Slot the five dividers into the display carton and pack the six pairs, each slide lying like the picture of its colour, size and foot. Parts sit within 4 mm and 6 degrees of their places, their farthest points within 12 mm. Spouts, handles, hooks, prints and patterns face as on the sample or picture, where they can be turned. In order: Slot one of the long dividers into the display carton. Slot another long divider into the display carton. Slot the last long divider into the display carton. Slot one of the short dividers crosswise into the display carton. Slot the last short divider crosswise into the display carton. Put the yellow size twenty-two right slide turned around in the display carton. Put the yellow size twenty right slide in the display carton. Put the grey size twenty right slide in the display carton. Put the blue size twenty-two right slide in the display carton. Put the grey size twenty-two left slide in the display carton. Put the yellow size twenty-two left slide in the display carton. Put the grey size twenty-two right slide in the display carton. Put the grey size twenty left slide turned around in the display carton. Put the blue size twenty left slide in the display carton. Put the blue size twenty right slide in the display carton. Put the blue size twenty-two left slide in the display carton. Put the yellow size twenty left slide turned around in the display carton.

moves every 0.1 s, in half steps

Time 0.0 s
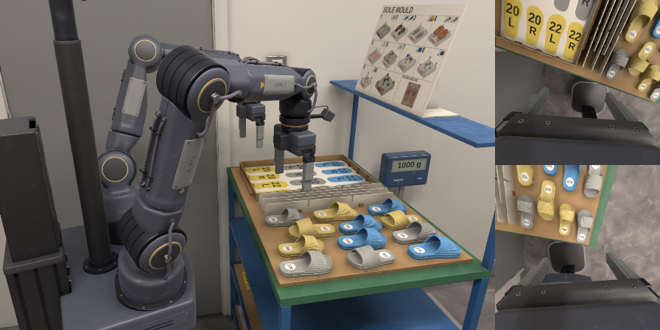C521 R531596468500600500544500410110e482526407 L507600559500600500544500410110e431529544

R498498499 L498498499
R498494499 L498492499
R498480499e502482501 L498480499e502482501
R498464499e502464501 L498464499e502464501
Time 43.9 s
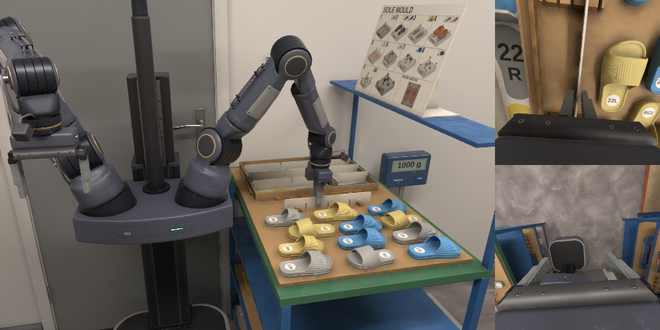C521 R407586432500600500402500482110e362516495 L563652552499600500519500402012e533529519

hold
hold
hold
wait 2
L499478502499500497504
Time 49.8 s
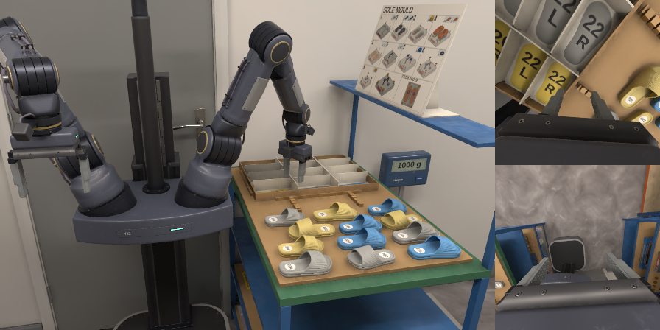C521 R407586432500600500402500482110e362516495 L545637565499600501562501422054e519520520

L500500425498598499500
L500498425499600502500
L501500427499598502500
L501500427500596500500
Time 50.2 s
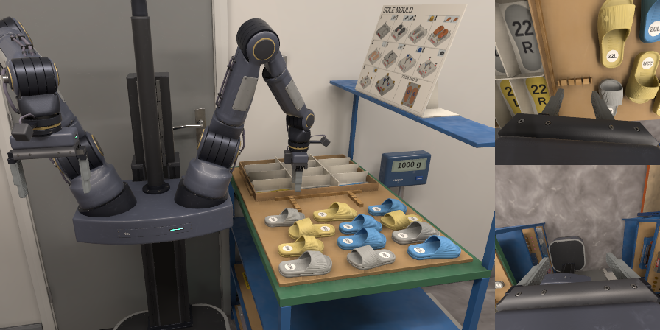C521 R407586432500600500402500482110e362516495 L545637549499600501493501400054e510518514

L499500426498596499500
L501500420498600499500
L502500418500596500500
L501502413500598500500
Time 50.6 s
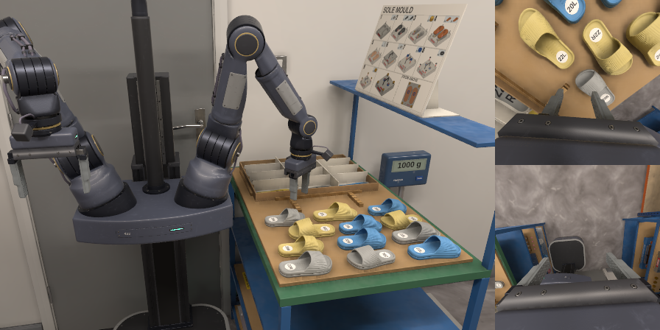C521 R407586432500600500402500482110e362516495 L545637532500600501429501430054e502516513

L502504407499590502500
L502508404499582502500
L501512420498558499500
L500514441498532499500
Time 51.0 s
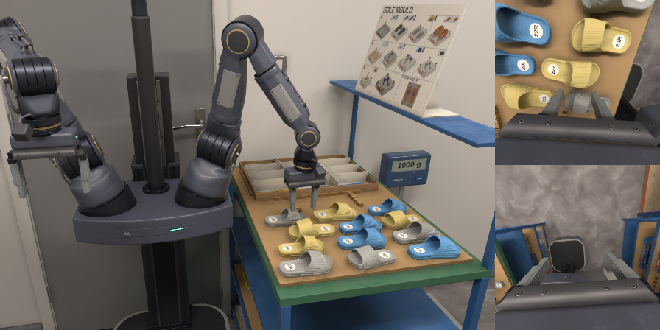C521 R407586432500600500402500482110e362516495 L546639514500600502403500477054e502516514

L500512467
L500510486
L499506497498500499500
hold
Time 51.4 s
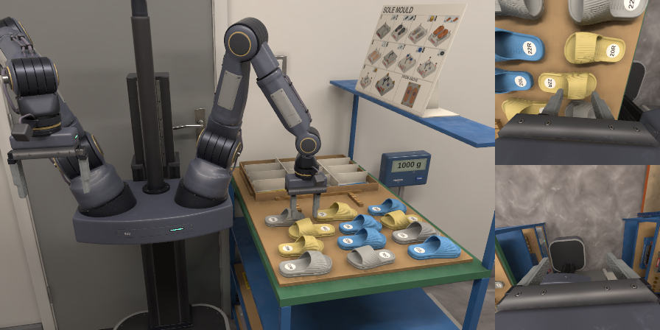C521 R407586432500600500402500482110e362516495 L546642508500600501401501486054e504517511

L499498502
hold
hold
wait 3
L501500503
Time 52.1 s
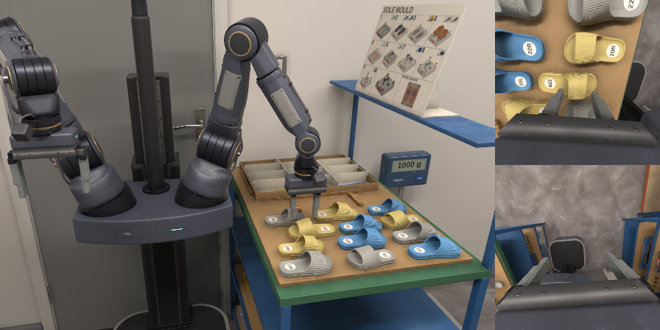C521 R407586432500600500402500482110e362516495 L546641508501600501401501486054e504517512

hold
hold
hold
L499518502499500502500e519510486
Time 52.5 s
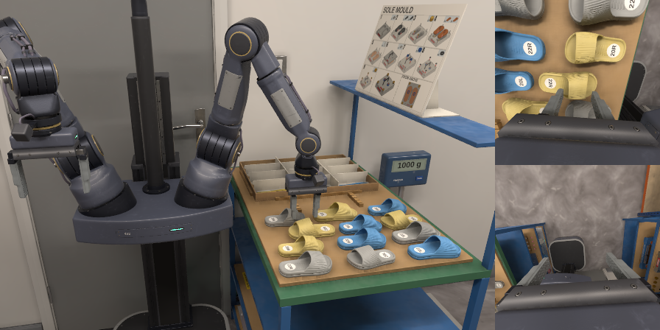C521 R407586432500600500402500482110e362516495 L546642508501600501401501486054e504517512

L501538503499498502500
L500546504
L498540503497498501479
L499524502497500501500
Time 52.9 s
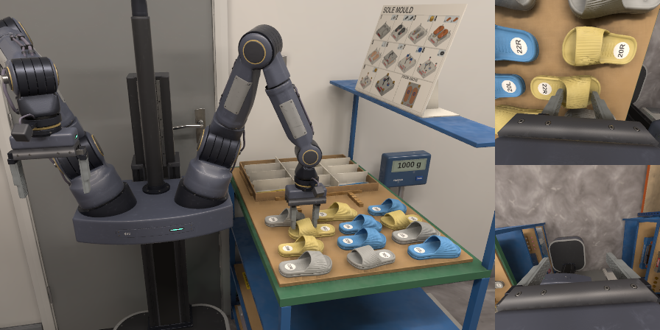C521 R407586432500600500402500482110e362516495 L546651508499600500401499485054e513521508

L499510502
hold
hold
hold
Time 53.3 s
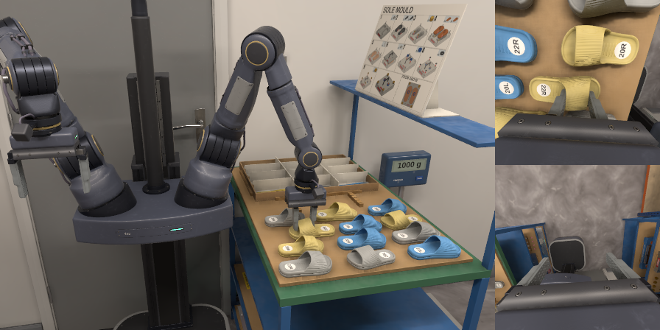C521 R407586432500600500402500482110e362516495 L546652508499600500401499485038e514522507

hold
hold
hold
hold
L500476500500500500496
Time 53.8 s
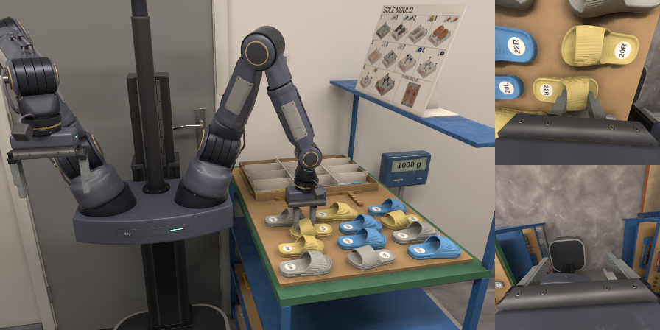C521 R407586432500600500402500482110e362516495 L546652508499600500401499485035e514522507

L501454503500500500508
L500440512500498500500
L502436523500496500500
L505438534500486500500
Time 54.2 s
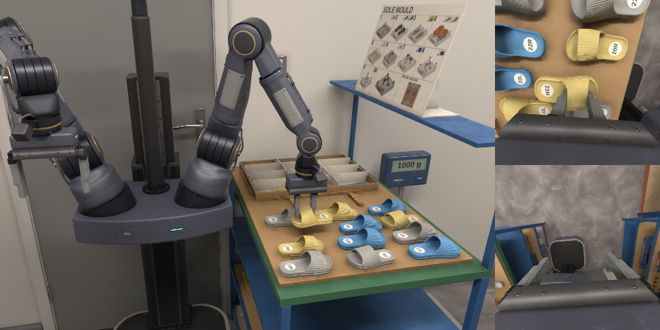C521 R407586432500600500402500482110e362516495 L546640510499600499401499484034e505516516

L509454560500452500500
L514472582503418499500
L513488588502400501500
L509496584500396500500
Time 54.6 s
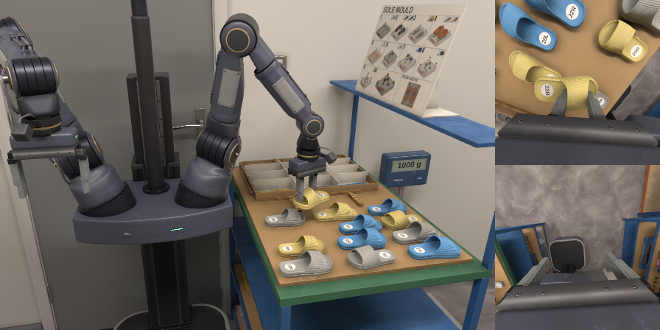C521 R407586432500600500402500482110e362516495 L549634523500600500416499445034e500515516

L505500574500398500500
L501500569501398498500
L497500564501398498500
L493500560500398500500
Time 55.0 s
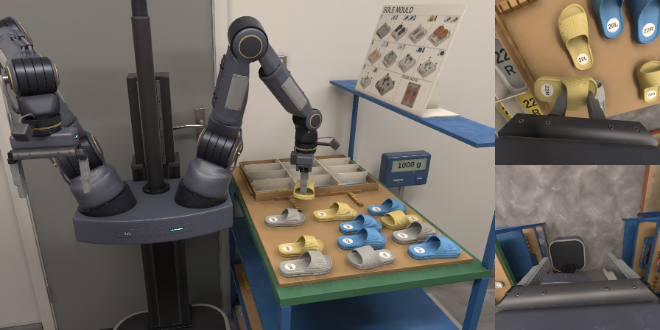C521 R407586432500600500402500482110e362516495 L549634540501600499488499401034e505517512

L490500560500398500500
L489500562500396500500
L484498563500396500500
L482498562502398501500
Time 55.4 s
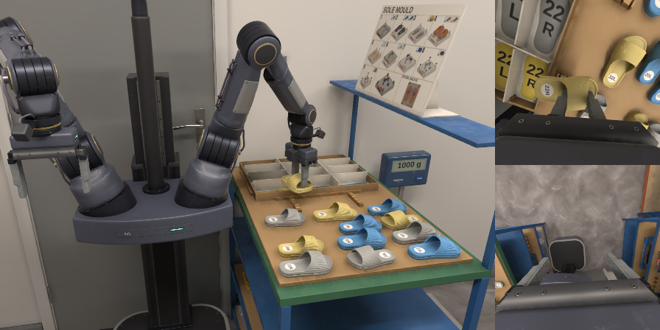C521 R407586432500600500402500482110e362516495 L547634552501600500560499420034e512520509

L477500563502398501500
L472500570500398500500
L464502579500398500500
L459504583500404500500e531500560
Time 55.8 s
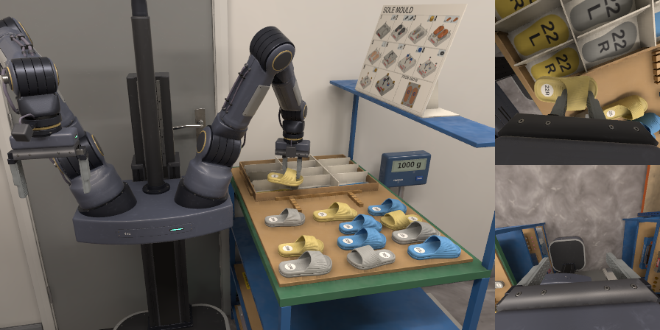C521 R407586432500600500402500482110e362516495 L541634567500600500598500483034e521523512

L462510571500430500500
L471516553501460498500
L482516531502482501500
L493512512
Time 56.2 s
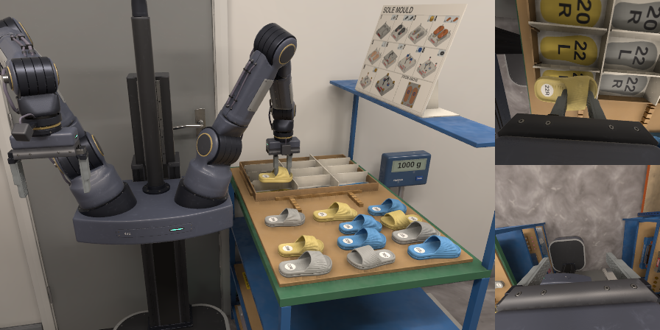C521 R407586432500600500402500482110e362517495 L535637578500600500598500519034e523522526

L499506502500500500500
hold
L499500502
hold
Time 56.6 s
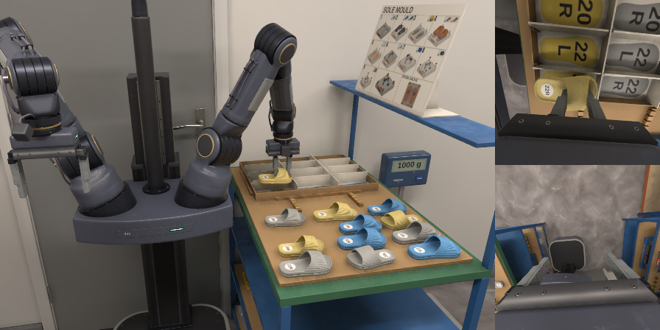C521 R407586432500600500402500482110e362517495 L535638578500600500598500519034e523522527

hold
L499500502
L498512499499498497500
L498528499500496496500
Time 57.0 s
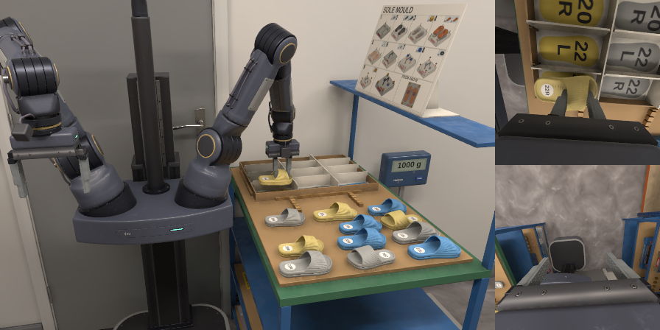C521 R407586432500600500402500482110e362517495 L535640578502600500598498520034e523522529

L500540500
L500546500500498500500
L499542502
L497532501498500499517
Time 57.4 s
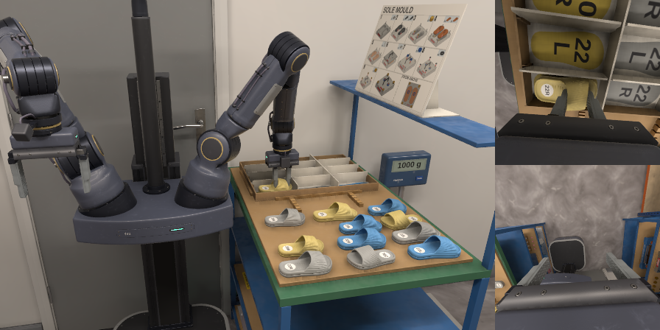C521 R407586432500600500402500482110e362517495 L535649578502600500598498521034e533527531

L497516501
hold
L499500502
hold
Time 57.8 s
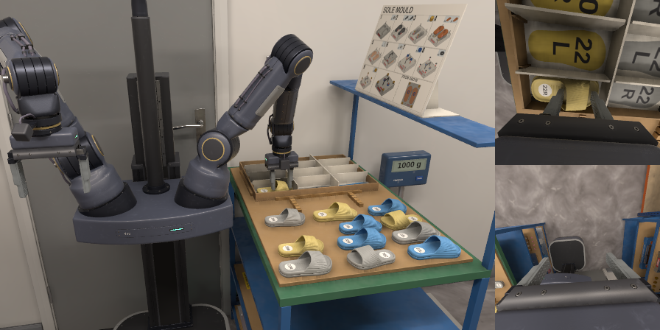C521 R407586432500600500402500482110e362517495 L535651578502600500598498521051e535529532

hold
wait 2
L500476500
L500458500
L499458497
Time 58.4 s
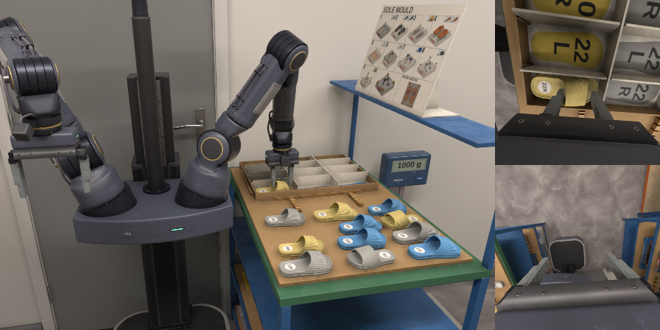C521 R407586432500600500402500482110e362516495 L535648578502600500598498521051e530525532

L500470496e449468506
L503474495
L503476495
L503476495e467484496
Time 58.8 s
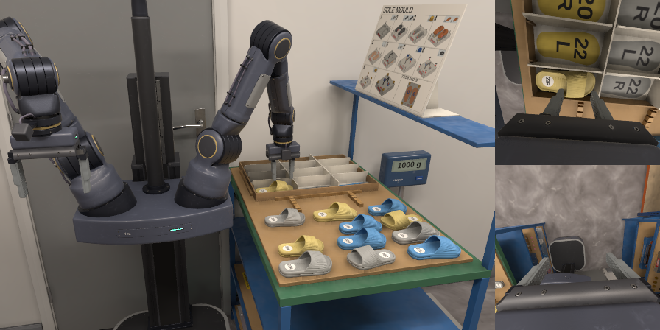C521 R407586432500600500402500482110e362516495 L536641577502600500598498521051e519519533

L502476494e486494477
L503476492e503504454
L517480466e514516421
L535482430e514526388
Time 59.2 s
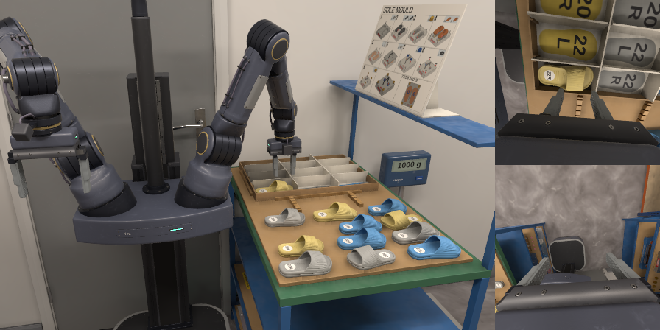C521 R407586432500600500402500482110e362517495 L538636573502600500598498521051e519520523

L544490405e502530381
L543498395e485530389
L535504392499502502500e471528404
L526504391
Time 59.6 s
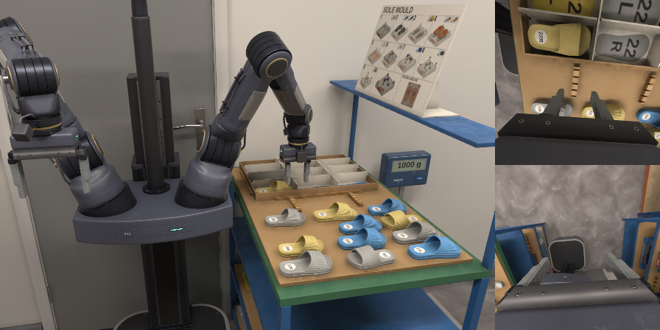C521 R407586432500600500402500482110e362516495 L547635552501600500598499521051e516526499

L520504390
L514504388500502500500
L506504386499502502500
L501504387
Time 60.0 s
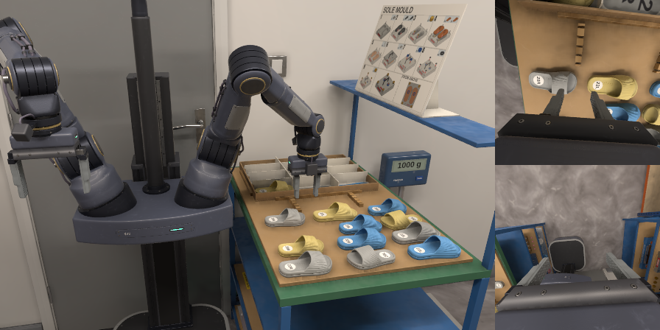C521 R407586432500600500402500482110e362516495 L550636527500600501598499519051e504533482

L497504389497502501500
L492504389
L489506387
L487506390e435534464
